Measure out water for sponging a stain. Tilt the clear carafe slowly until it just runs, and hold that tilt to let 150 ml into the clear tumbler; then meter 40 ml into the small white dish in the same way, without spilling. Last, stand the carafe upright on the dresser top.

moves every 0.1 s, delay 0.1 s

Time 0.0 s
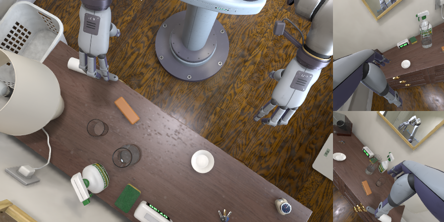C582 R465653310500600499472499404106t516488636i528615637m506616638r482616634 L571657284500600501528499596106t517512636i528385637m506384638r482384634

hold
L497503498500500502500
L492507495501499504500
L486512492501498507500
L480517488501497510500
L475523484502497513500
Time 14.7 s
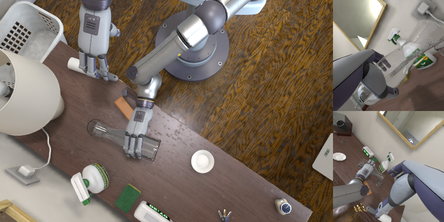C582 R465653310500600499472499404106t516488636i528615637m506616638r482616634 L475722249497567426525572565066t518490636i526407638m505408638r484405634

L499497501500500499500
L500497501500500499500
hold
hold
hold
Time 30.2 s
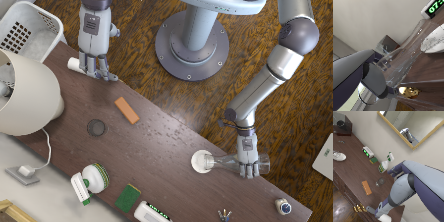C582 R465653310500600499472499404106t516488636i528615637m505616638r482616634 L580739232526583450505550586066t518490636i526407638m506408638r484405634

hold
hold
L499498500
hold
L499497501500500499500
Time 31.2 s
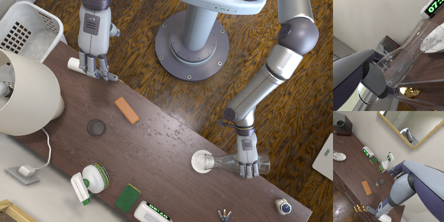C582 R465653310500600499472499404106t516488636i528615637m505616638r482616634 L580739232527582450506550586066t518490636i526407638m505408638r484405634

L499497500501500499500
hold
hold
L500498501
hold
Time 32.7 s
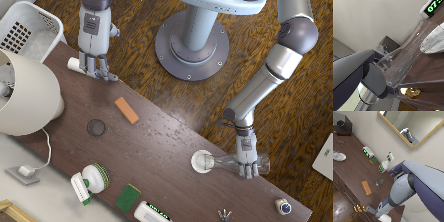C582 R465653310500600499472499404106t516488636i528615637m506616638r482616634 L580738232529582451507550587066t518490636i526407638m505408638r484405634

hold
hold
hold
hold
hold
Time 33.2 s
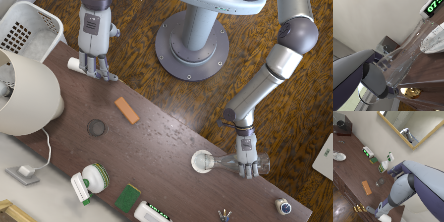C582 R465653310500600499472499404106t516488636i528615637m506616638r482616634 L580738232529582451507550587066t518490636i526407638m506408638r484405634

hold
hold
hold
hold
hold
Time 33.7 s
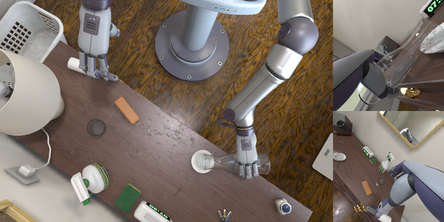C582 R465653310500600499472499404106t516488636i528615637m506616638r482616634 L580738232529582451507550587066t518490636i526407638m506408638r484405634

hold
hold
hold
hold
hold
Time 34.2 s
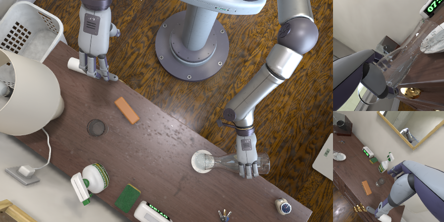C582 R465653310500600499472499404106t516488636i528615637m506616638r482616634 L580738232529582451507550587066t518490636i526407638m506408638r484405634

hold
hold
hold
hold
hold
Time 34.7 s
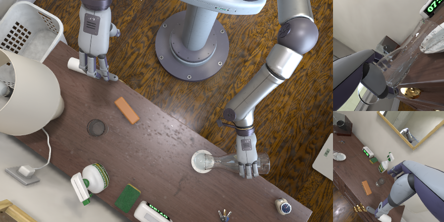C582 R465653310500600499472499404106t516488636i528615637m506616638r482616634 L580738232529582451507550587066t518490636i526407638m505408638r484405634

hold
hold
hold
hold
hold
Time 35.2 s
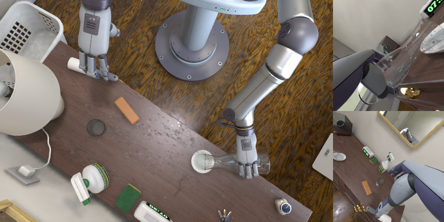C582 R465653310500600499472499404106t516488636i528615637m505616638r482616634 L580738232529582451507550587066t518490636i526407638m506408638r484405634

hold
hold
hold
hold
hold
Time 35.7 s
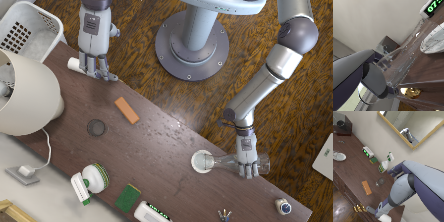C582 R465653310500600499472499404106t516488636i528615637m506616638r482616634 L580738232529582451507550587066t518490636i526407638m505408638r484405634

hold
hold
hold
hold
hold
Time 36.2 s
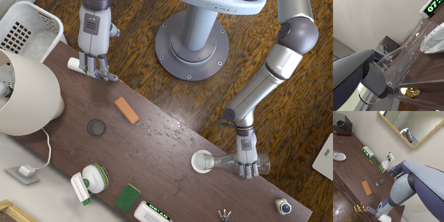C582 R465653310500600499472499404106t516488636i528615637m506616638r482616634 L580738232529582451507550587066t518490636i526407638m505408638r484405634

hold
hold
hold
hold
hold
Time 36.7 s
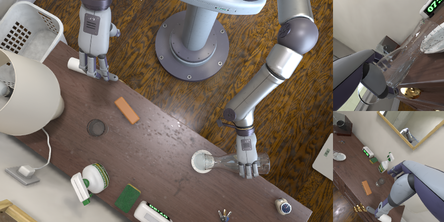C582 R465653310500600499472499404106t516488636i528615637m505616638r482616634 L580738232529582451507550587066t518490636i526407638m505408638r484405634

hold
hold
hold
hold
hold
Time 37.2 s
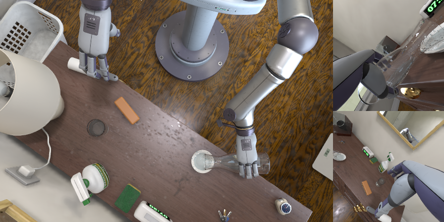C582 R465653310500600499472499404106t516488636i528615637m505616638r482616634 L580738232529582451507550587066t518490636i526407638m505408638r484405634

hold
hold
hold
hold
hold
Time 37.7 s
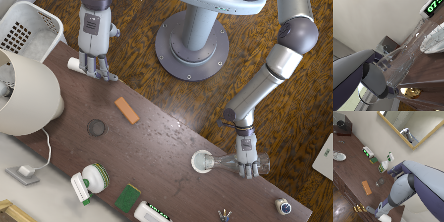C582 R465653310500600499472499404106t516488636i528615637m506616638r482616634 L580738232529582451507550587066t518490636i526407638m506408638r484405634

hold
hold
hold
hold
hold
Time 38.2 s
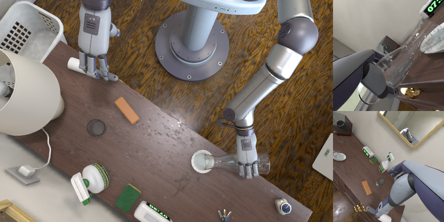C582 R465653310500600499472499404106t516488636i528615637m506616638r482616634 L580738232529582451507550587066t518490636i526407638m505408638r484405634

hold
hold
hold
hold
hold
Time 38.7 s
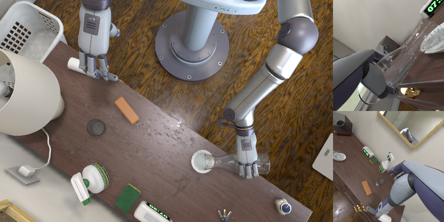C582 R465653310500600499472499404106t516488636i528615637m506616638r482616634 L580738232529582451507550587066t518490636i526407638m506408638r484405634

hold
hold
hold
hold
hold
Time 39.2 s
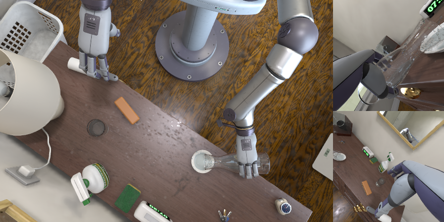C582 R465653310500600499472499404106t516488636i528615637m505616638r482616634 L580738232529582451507550587066t518490636i526407638m506408638r484405634

hold
hold
hold
hold
hold
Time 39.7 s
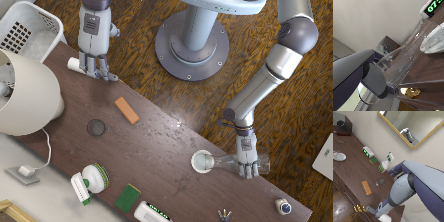C582 R465653310500600499472499404106t516488636i528615637m505616638r482616634 L580738232529582451507550587066t518490636i526407638m505408638r484405634

hold
hold
hold
hold
hold
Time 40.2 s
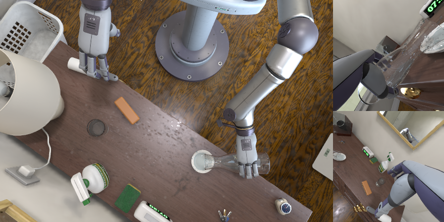C582 R465653310500600499472499404106t516488636i528615637m505616638r482616634 L580738232529582451507550587066t518490636i526407638m506408638r484405634

hold
hold
hold
hold
hold
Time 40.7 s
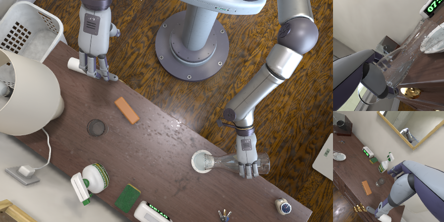C582 R465653310500600499472499404106t516488636i528615637m506616638r482616634 L580738232529582451507550587066t518490636i526407638m506408638r484405634

hold
hold
hold
hold
hold
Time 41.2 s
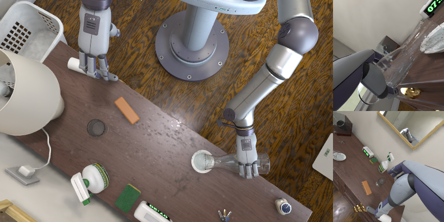C582 R465653310500600499472499404106t516488636i528615637m506616638r482616634 L580738232529582451507550587066t518490636i526407638m506408638r484405634

hold
hold
hold
L500497501500500499500
hold
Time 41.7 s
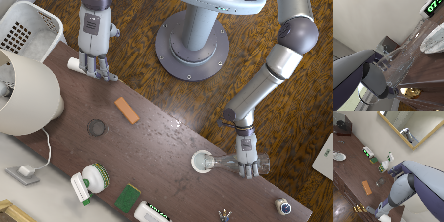C582 R465653310500600499472499404106t516488636i528615637m506616638r482616634 L580738232529582451507550587066t518490636i526407638m506408638r484405634

L499497500
L499497500500500499500
L499497500
L499497501500500499500
hold
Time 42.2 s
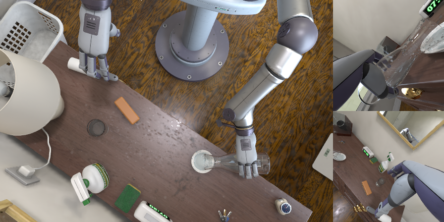C582 R465653310500600499472499404106t516488636i528615637m506616638r482616634 L580737232531581450508550586066t518490636i526407638m506408638r484405634

L499496500500500499500
hold
L499496500500500499500
hold
hold
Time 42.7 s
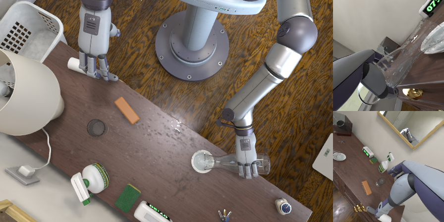C582 R465653310500600499472499404106t516488636i528615637m505616638r482616634 L579736232532580450509550586066t518490636i526407638m506408638r484405634

hold
hold
hold
hold
hold
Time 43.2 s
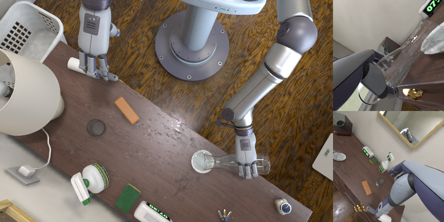C582 R465653310500600499472499404106t516488636i528615637m505616638r482616634 L580736232532580450509550586066t518490636i526407638m505408638r484405634

L500499501
L501501501501500502500
L501503501501500504500
L502504500500500506500
L503505500500500507500
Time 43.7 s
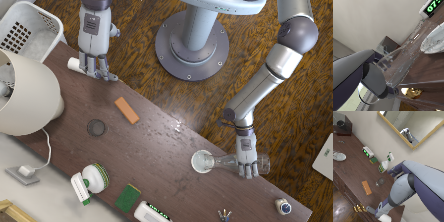C582 R465653310500600499472499404106t516488636i528615637m505616638r482616634 L580738232528582451507550586066t518490636i526407638m505408638r484405634

L504506500500500509500
L503505500501500512500
L502501500501500514500
L502497500500500516500
L501493501500500516500
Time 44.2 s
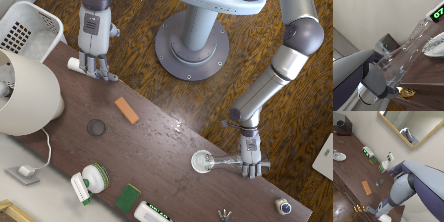C582 R465653310500600499472499404106t516488636i528615637m505616638r482616634 L580741232509587451495549587066t518490636i526407638m506408638r484405634

L500490501501500516500
L498489500501500515500
L498490500501500513500
L498489500500500511500
L498489501500500509500
